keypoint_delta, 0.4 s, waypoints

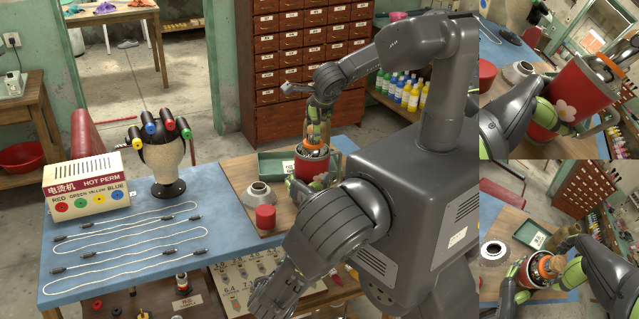R 184 597 1105, 1 100 -1, 0 1 100, 67, tips 15 6 124, 24 87 125, 7 88 125, -10 40 65, -22 40 58. L 180 761 1102, 43 21 88, 90 1 -44, 96, tips 19 11 123, 23 -109 123, 5 -103 126, -12 -103 122, -28 -104 102. Base. Camera 859, -3 53 85, 100 5 0

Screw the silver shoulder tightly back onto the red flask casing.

R489449500505500498496499507t500500500i500500500m500500500r500500501l501499502 L499502500493499504509501496t502450501i498532506m499518499r501508501l500500500 B500500500
